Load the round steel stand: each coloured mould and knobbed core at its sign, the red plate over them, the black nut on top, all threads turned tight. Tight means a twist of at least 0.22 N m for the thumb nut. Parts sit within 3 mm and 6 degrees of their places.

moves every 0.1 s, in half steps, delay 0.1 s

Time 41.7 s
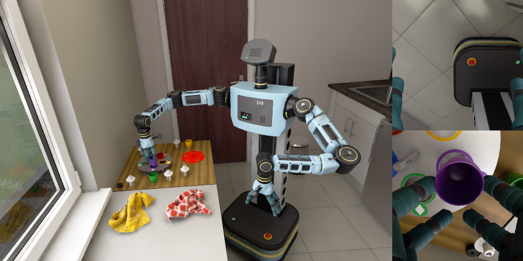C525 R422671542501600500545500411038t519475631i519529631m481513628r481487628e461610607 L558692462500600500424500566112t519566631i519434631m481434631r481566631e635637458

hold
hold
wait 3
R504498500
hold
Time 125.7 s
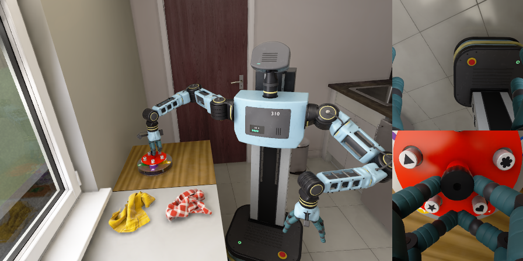C525 R430669557499600500482500598022t519481630i519519631m481505626r481495625e491601603 L587692424500600500409500541112t519566631i519434631m481434631r481566631e662638441

R502502482499632498500e484500491
R499502486499610498500e484500491
R499502492500572500500
hold
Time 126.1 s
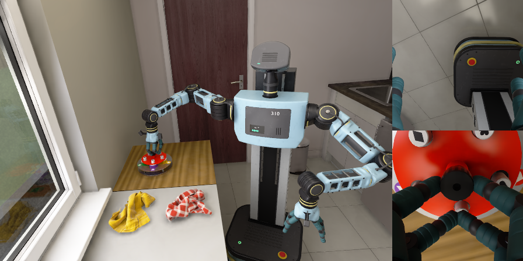C525 R430669555500600500546500589022t518480630i519519631m481505626r481495625e489601602 L587692424500600500409500541112t519566631i519434631m481434631r481566631e662637441

hold
hold
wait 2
R501498502500500500500
hold
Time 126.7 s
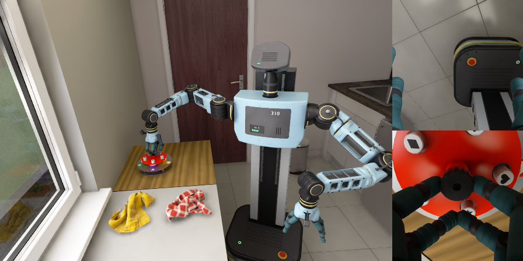C525 R430669554500600501552500586022t518480630i519519631m481505626r481495625e489601602 L587692424500600500409500541112t519566631i519434631m481434631r481566631e662637441

Ri501457469
R503500501
R503498501
hold
Rm500476481r500524482
Rm500477481r500523482
Rt500522491i500467482m500484489r500516489
R503500503t500507498i500489496m500497497r500503497
R503502503498496501500t500499500i500501500m500504500r500495500
R504502505498488501500t500497500i500503500m500507501r500493501
R505500507499476498500t500495500i500505500m500510502r500490502
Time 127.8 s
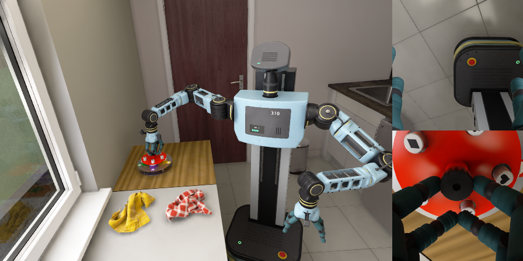C525 R430669555499600500550500587027t518478631i519521631m481508625r481491625e489600602 L587692424500600500409500541112t519566631i519434631m481434631r481566631e662637441

R507498508499452498500t500492500i500508500m500516504r500484504
R507494512500426500500t500492500i500506500m500516504r500485504
R507494517500396500500t500498500i500503500m500512504r500488504e514502508
R504496522500374500500m500507502r500493502e514504508
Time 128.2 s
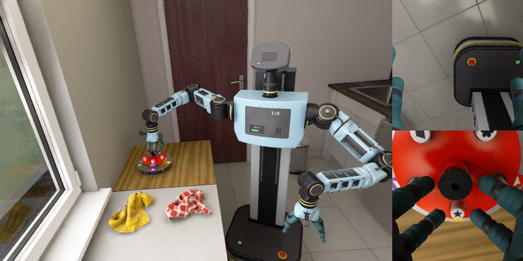C525 R431669556500600500522500597041t518470631i519527631m481523629r481477629e490600602 L587692424500600500409500541112t519566631i519434631m481434631r481566631e662637441

R499498524500360500500t500503500m500504501e511508506
R494498524500354500500r500498501
R489498521500352500500
R486498518500352500500
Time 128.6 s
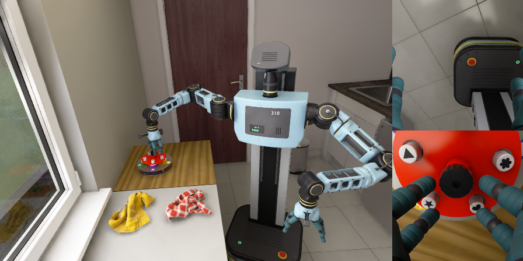C525 R430668560500600500437500578039t518473631i519527631m481528631r481472631e492601603 L587692424500600500409500541112t519566631i519434631m481434631r481566631e662637441

R482498514500350500500e492506497
R478500511500350500500m500500501r500501500e490508495
R476500505500350500500e487510494
R477500501500352500500e481506490
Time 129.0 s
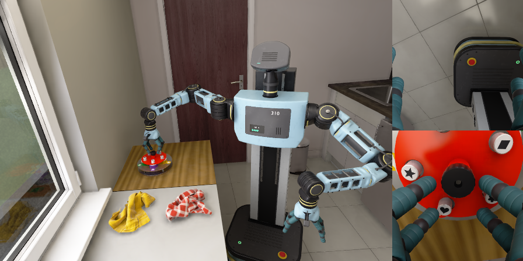C525 R426668562500600500400500503039t518473631i519527631m481528631r481472631e490602602 L587692424500600500409500541112t519566631i519434631m481434631r481566631e662637441

R478498493500352500500m500499500e484504491
R480498488501352502500e478504487
R483498485501350502500e478504487
R486498482500350500500e480504488
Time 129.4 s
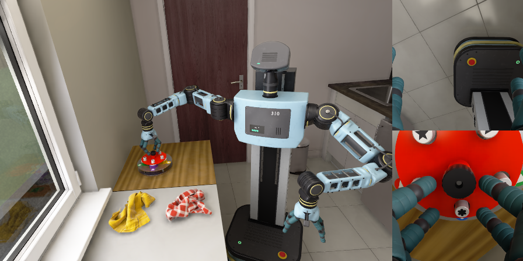C525 R423668561500600500425500434039t518473631i519527631m481528631r481473631e487602601 L587692424500600500409500541112t519566631i519434631m481434631r481566631e662637441

R492498479500350500500e483502489
R498498477500352500500e486500491
R503498475500352500500e492502495
R508498476500352500500e492502495
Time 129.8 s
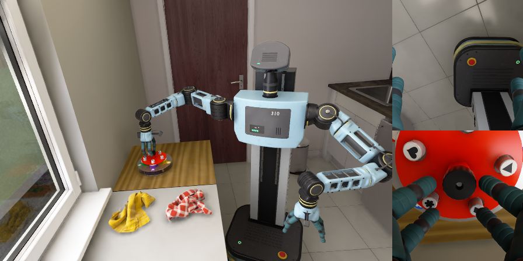C525 R421668556500600500511500401039t518473631i519527631m481527631r481473631e484603599 L587692424500600500409500541112t519566631i519434631m481434631r481566631e662637441

R513498478500352500500e494502496
R516498481500350500500
R520498486500350500500
R524498489498352501500e512500508
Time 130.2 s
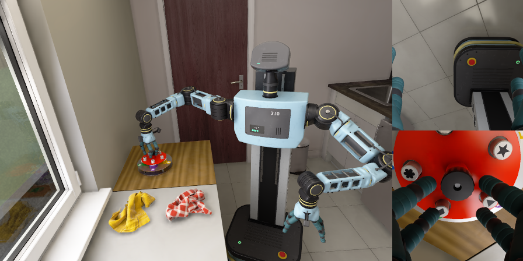C525 R423668553500600500583500444039t518473631i519527631m481527631r481473631e484602599 L587692424500600500409500541112t519566631i519434631m481434631r481566631e662638441

R526498494498352501500e514502509
R525498499500356500500e514502509
R523500504500370500500e514502509
R519498505500394500500
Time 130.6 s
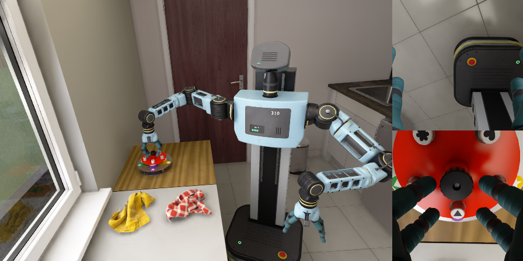C525 R427668552500600500597500523039t518473631i519527631m481527631r481473631e486603600 L587692424500600500409500541112t519566631i519434631m481434631r481566631e662637441

R513498506500432500500
hold
R503498503500488500500
hold
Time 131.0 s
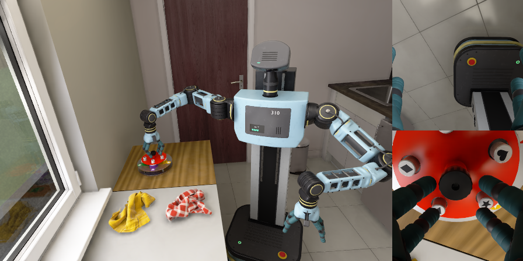C525 R428668553500600500586500550039t518473631i519527631m481527631r481473631e487602601 L587692424500600500409500541112t519566631i519434631m481434631r481566631e662637441

hold
Rt500501500i500498500m500498500r500501500
R502500499500502500500t500512500i500488500m500488500r500512500
R502500499500504500500i500488500m500488500
Rt500512500i500487500m500487500r500512500
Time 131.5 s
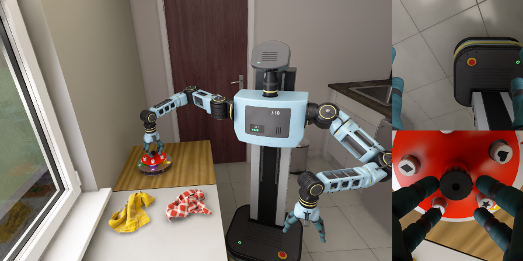C525 R428668553500600500587500550026t518479632i519521632m481520631r481480631e487602601 L587692424500600500409500541112t519566631i519434631m481434631r481566631e662637441

R501498502500508500500t500505498i500492497m500493497r500507497
R498500501500530500500t500517492i500474487m500479489r500521489
R495502498500560500500t500527485i500460474m500467477r500533477
R488502496500596500500t500530483i500457471m500468476r500532477e489504494
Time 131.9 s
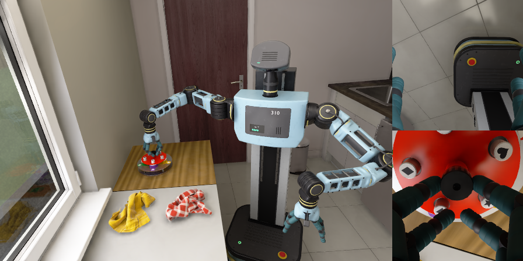C525 R427669552500600500593500537023t518480631i519519631m481505626r481494626e486602600 L587692424500600500409500541112t519566631i519434631m481434631r481566631e662637441

R482502498500624500500t500532484i500457471m500473480e483506489
R479504502500640500500r500527481e486504491
R478504509500648500500t501531484e486504491
R480504514501650502500i500456470e494500496
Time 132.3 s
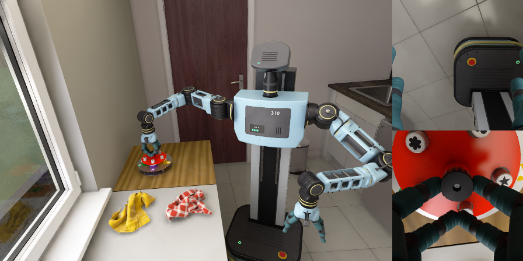C525 R424669552501600500593499463022t518480630i519519631m481505626r481495626e484603599 L588692424500600500409500542112t519566631i519434631m481434631r481566631e662637441

R481504518501652502500e497504499
R485504523501652502500
R490504525500652500500
R496504527501652502500
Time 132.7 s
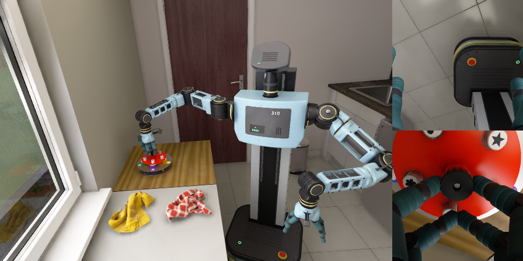C525 R421669555501600500531500405022t519480630i519519631m481505626r481495626e483603598 L588692424500600500409500541112t519566631i519434631m481434631r481566631e662637441

R501504530501652502500e514500509
R507504529501652502500e517500511
R513504527500652500500e523502515
R516504526500650500500e520498512
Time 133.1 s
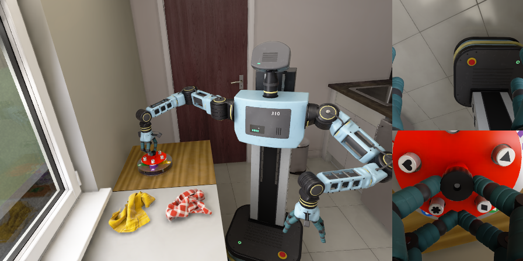C525 R422669559500600500447500415022t519481630i519519631m481505626r481495626e486603600 L588692424500600500409500541112t519566631i519434631m481434631r481566631e662637441

R521504522500650500500e522496513
R525504516502650499500e525496514
R528504511502652499500e519496510
R528504506502652499500e519494510
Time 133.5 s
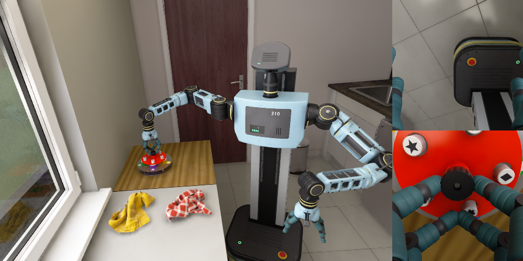C525 R425669561500600499401500486022t519481630i519519631m481505626r481495626e489602602 L588692424500600500409500541112t519566631i519434631m481434631r481566631e662637441

R528504500500652500500e519494510
R526504494500650500500e510494505
R524504491499650498500e508494503
R520504486499652498500e503498501
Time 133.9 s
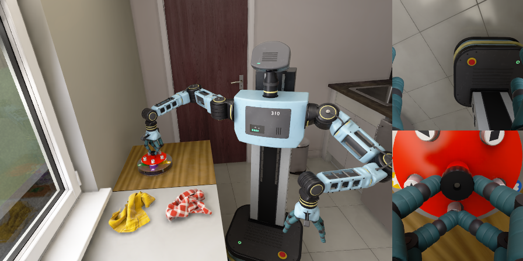C525 R429669560499600500425500567022t519480630i519519631m481505626r481495626e492601603 L588693424500600500409500541112t519566631i519434631m481434631r481566631e662637441

R516504481499652498500e497500499
R509504479499652498500e492500497
R505504479499648498500e484500491
R501504480499634498500e484498491
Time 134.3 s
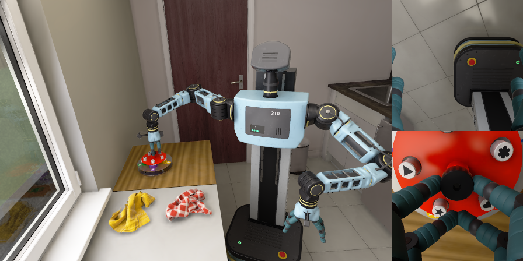C525 R430669557499600500503500600022t519480630i519519631m481505626r481495626e491601603 L588692424500600500409500541112t519566631i519434631m481434631r481566631e662637441

R499504486499612498500e486500492
R499504492499574498500t499530485i501456469e492504497
Ri501456469e495506498
Ri501456469
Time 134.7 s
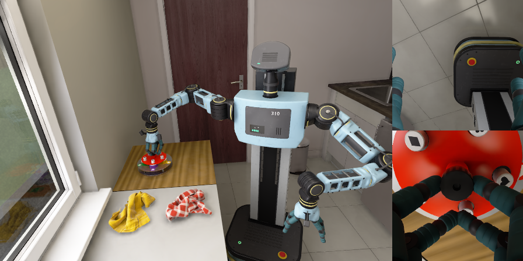C525 R430669554500600500551500586022t519480630i519519631m481505626r481495626e489601602 L587692424500600500409500541112t519566631i519434631m481434631r481566631e662637441

Ri501456470
Ri501457470
Ri501457470
R501500502500500500500i501457469
Ri501456469
Ri501456469
R503500501i501456469
R501500502500500500500i501456469
Ri501456469
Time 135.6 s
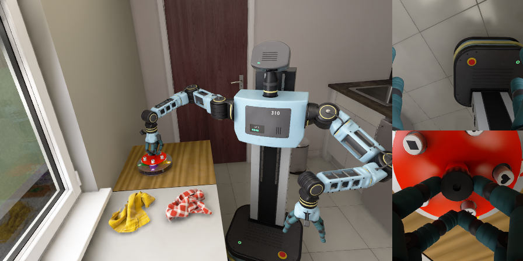C525 R430669554500600501553500585022t518480630i519519631m481505626r481495626e488601602 L588692424500600500409500541112t519566631i519434631m481434631r481566631e662637441

Rr500526480
Rm500474480r500525480
Rm500475480
Rm500476480r500524480
Rr500523481
Rm500477480r500522481
Rt500525489i500463478m500483486r500517486
R503502501500498500500t500510497i500484494m500497496r500504496
R503504503498494501500t500499500i500501500m500507501r500493501
R506504504498488501500t500497500i500503500m500509502r500491502
R504502505497480499500t500495500i500504500m500510502r500490502
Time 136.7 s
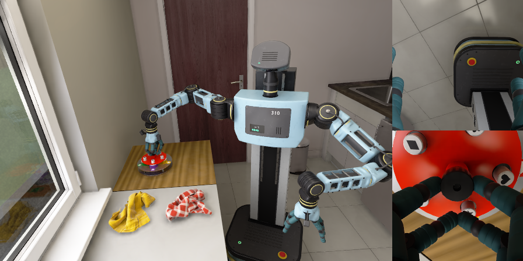C525 R430669554500600500551500586026t518478630i519520631m481508624r481492624e489601602 L588692424500600500409500541112t519566631i519434631m481434631r481566631e662637441

R505498509499458498500t500493500i500507500m500516504r500484504
R506492510500432500500t500492501m500515505r500485505
R507492517500402500500t500498501i500504500m500513505r500487505e514500508
R506494521500376500500e514504508
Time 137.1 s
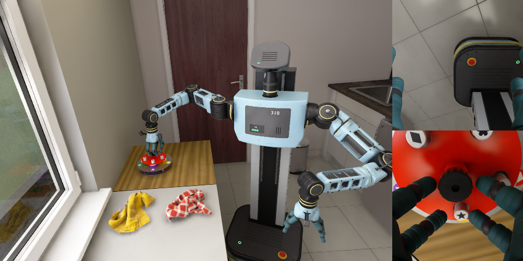C525 R430669556500600500526500597040t518470631i519527631m481524629r481476629e490601602 L587692424500600500409500541112t519566631i519434631m481434631r481566631e662637441

R501498523500362500500e514504508
R494498524500354500500e505502502
R489498521500352500500e500502500
R486498520500350500500e497504499
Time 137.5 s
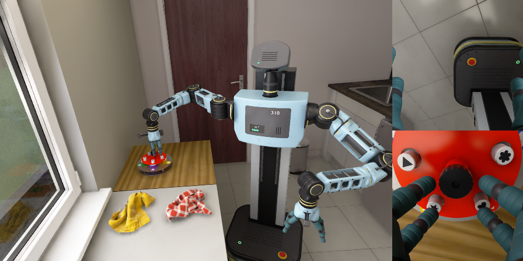C525 R430669559500600500450500587039t518472631i519527631m481529631r481471631e491601603 L587692424500600500409500541112t519566631i519434631m481434631r481566631e662637441

R482498515500350500500m500499500
R479500512500350500500r500501500
R476498505498352501500
R477498501499352503500e484504491
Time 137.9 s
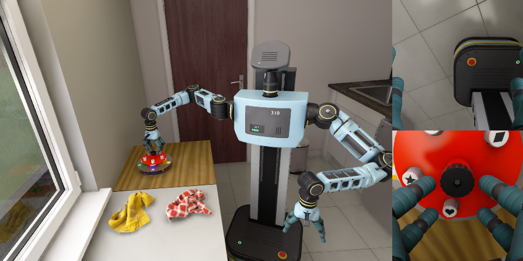C525 R427669562501600500402500518039t518472631i519527631m481528631r481472631e490601602 L587692424500600500409500541112t519566631i519434631m481434631r481566631e662637441

R478498493499352503500e481510490
R481498490501350502500e481510490
R483500485500350500500e478506487
R486500482500350500500e480504488
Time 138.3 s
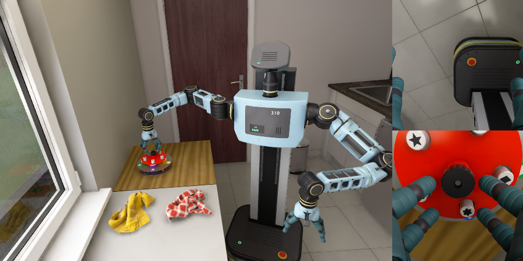C525 R423668561500600500422500438039t518472631i519527631m481528631r481472631e487603601 L587692424500600500409500541112t519566631i519434631m481434631r481566631e662637441

R490500480500350500500
R496498478501352502500
R501496476501352502500
R506498476501352502500e492502495
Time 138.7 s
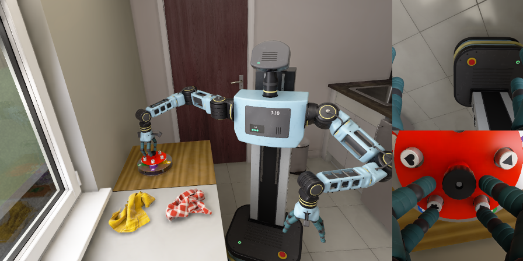C525 R421669557500600500496500400039t518472631i519527631m481528631r481472631e484602599 L587692424500600500409500541112t519566631i519434631m481434631r481566631e662637441

R511498479500350500500e494502496
R516498481500350500500e500502500
R521498483500350500500e506502504
R524498489500352500500e506502504
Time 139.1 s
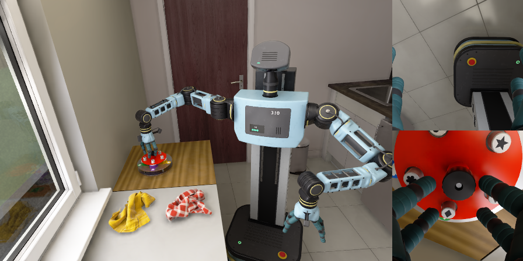C525 R422669553500600500574500432039t518472631i519527631m481528631r481472631e484603599 L587692424500600500409500541112t519566631i519434631m481434631r481566631e662637441

R526498494500352500500e514500509
R525498499500354500500e514500509
R525498503500366500500
R519498505500388500500
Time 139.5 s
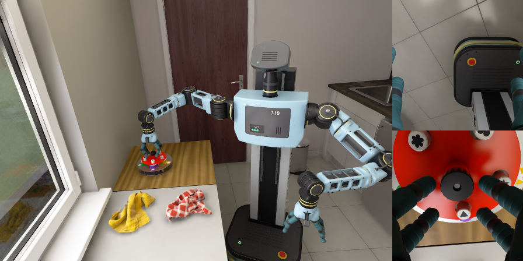C525 R426669552500600500599500510039t518472631i519527631m481528631r481472631e486603600 L587692424500600500409500541112t519566631i519434631m481434631r481566631e662637441

R515500505500424500500
hold
hold
R503498501
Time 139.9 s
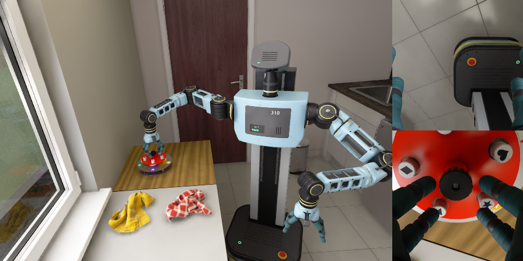C525 R428669553500600500587500550039t518472631i519527631m481528631r481472631e487602601 L587692424500600500409500541112t519566631i519434631m481434631r481566631e662637441

hold
hold
Rt500511500i500489500m500489500r500511500
R500498500500502500500t500513500i500488500m500488500r500512500
R500498500500504500500t500513500i500488500m500488500r500512500
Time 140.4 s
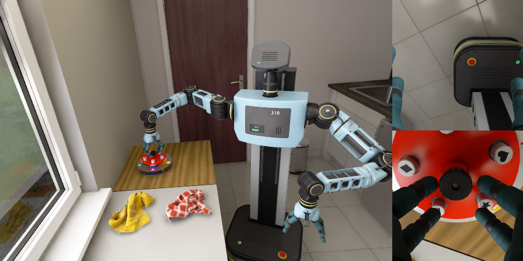C525 R428669553500600500586500551026t518478632i519521631m481521631r481479631e487602601 L587692424500600500409500541112t519566631i519434631m481434631r481566631e662637441

R500498500500510500500t500504499i500496499m500497499r500503499
R499500498500532500500t500514493i500478490m500483492r500517492
R495502498500560500500t500525486i500463478m500469481r500531481e495508498
R488504496498594501500t500531483i500457471m500464475r500536475
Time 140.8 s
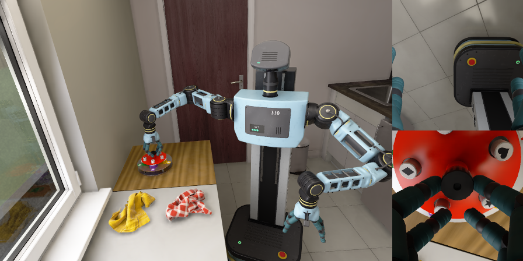C525 R427669552500600500593500536023t518480631i519519631m481506626r481494626e486602600 L587692424500600500409500541112t519566631i519434631m481434631r481566631e662637441

R482502498498622501500m500475482r500525482
R479504502500640500500t501530484
R479504506500648500500e489504494
R479504512500650500500e492508495
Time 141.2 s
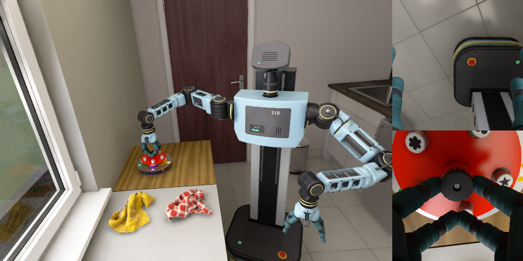C525 R424669552500600500593500464022t519480630i519519631m481505625r481495625e484602599 L588692424500600500409500541112t519566631i519434631m481434631r481566631e662637441

R481504518500650500500
R487504522500652500500
R490504525501652502500
R496504527501652502500e512500508
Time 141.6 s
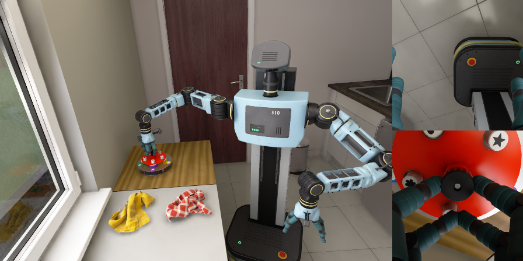C525 R421669555501600500532500405022t519481630i519519631m481505625r481495625e483603598 L588692424500600500409500541112t519566631i519434631m481434631r481566631e662637441

R500504528501650502500e514504509
R506504528500650500500e514502509
R512504525500650500500t500528485e517500511
R518504523500652500500e520498512
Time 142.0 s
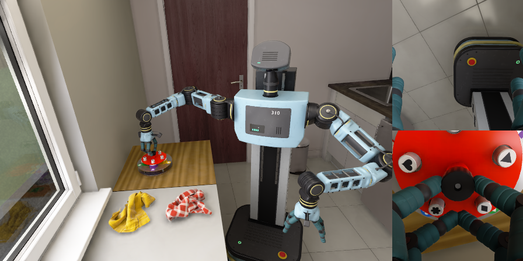C525 R422669559500600499448499414022t519481630i519520631m481505625r481495625e486603600 L588692424500600500409500541112t519566631i519434631m481434631r481566631e662637441

R520504518502648499500e520500512
R520502514502634499500
R519504510502616499500
R518504508502602499500
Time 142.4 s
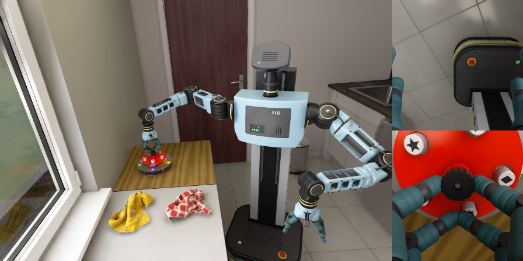C525 R425669561500600499403500476022t519481630i519520631m481505625r481495625e489602602 L588692424500600500409500541112t519566631i519434631m481434631r481566631e662637441

R519504504502596499500
R518504502500596500500e514500508
R517502500500596500500e508502503
R516502498499596498500e505502502
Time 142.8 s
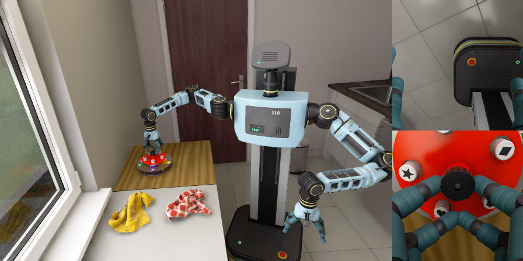C525 R427669561499600499405499532022t519481630i519519631m481505625r481495625e491602603 L588692424500600500409500541112t519566631i519434631m481434631r481566631e662637441

R516504496501594497500e503500501
R515504494501594497500e500498500
R514502492500594500500t499528486i501458471e503500501
R512502491500594500500
